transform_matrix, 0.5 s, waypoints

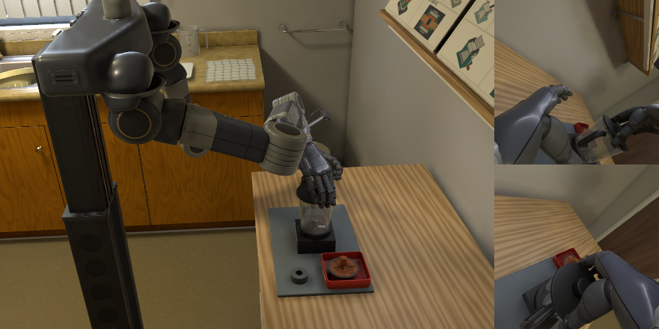R 485 -24 175, 0 0 -100, 46 -89 0, 96, tips 11 -10 123, 22 105 124, 5 102 126, -12 100 122, -28 96 106. L 502 127 152, -13 -99 0, -99 13 0, 96, tips 15 25 116, 21 -119 116, 4 -119 117, -13 -120 114, -28 -116 93. Base. Camera 272 -1165 929, 2 87 -50, 100 -5 -4
right matrix: 0.888 0.460 0.004 0.485 0.460 -0.888 0.001 -0.024 0.004 0.001 -1.000 0.175; gripper: 0.096; thumb: 0.011 -0.010 0.123; index: 0.022 0.105 0.124; middle: 0.005 0.102 0.126; ring: -0.012 0.100 0.122; little: -0.028 0.096 0.106
left matrix: 0.002 -0.991 -0.132 0.502 0.004 0.132 -0.991 0.127 1.000 0.002 0.005 0.152; gripper: 0.096; thumb: 0.015 0.025 0.116; index: 0.021 -0.119 0.116; middle: 0.004 -0.119 0.117; ring: -0.013 -0.120 0.114; little: -0.028 -0.116 0.093
base: 0.000 0.000 0.000

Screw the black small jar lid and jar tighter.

right matrix: 0.952 0.305 -0.003 0.485 0.305 -0.952 -0.005 -0.024 -0.004 0.004 -1.000 0.172; gripper: 0.083; thumb: 0.026 0.025 0.127; index: 0.018 0.086 0.129; middle: 0.004 0.089 0.125; ring: -0.013 0.096 0.123; little: -0.027 0.099 0.105
left matrix: 0.003 -0.991 -0.132 0.503 0.005 0.132 -0.991 0.127 1.000 0.002 0.005 0.151; thumb: 0.015 0.025 0.115; ring: -0.013 -0.119 0.114
base: 0.000 -0.001 0.000
